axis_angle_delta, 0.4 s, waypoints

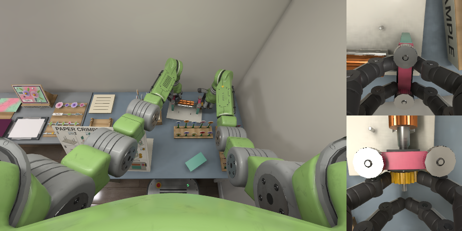R 584 -206 77, 2 15 -99, 99 -16 0, 25, tips 18 -20 146, 18 21 146, -18 7 146, -18 -5 146. L 618 -4 102, 0 -1 -100, 16 99 -1, 11, tips 19 14 146, 18 -13 146, -18 -13 146, -18 14 146. Base. Head 0 62. Camera 100 -1 850, 47 0 -88, 0 -100 0

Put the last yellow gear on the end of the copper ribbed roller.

right position: 0.0 0.0 0.0; gripper: 2.5; thumb: 0.0 -0.1 0.0; index: 0.0 0.1 0.0; middle: 0.0 0.1 0.0; ring: 0.0 -0.1 0.0
left position: 0.0 0.0 0.0; rotation: 0.11 -0.97 -0.21 0.2; gripper: 0.0; thumb: 0.0 -1.0 -0.4; index: 0.0 1.5 -0.6; middle: 0.0 1.4 -0.7; ring: 0.0 -1.6 -0.7
base: 0.0 0.0 0.0
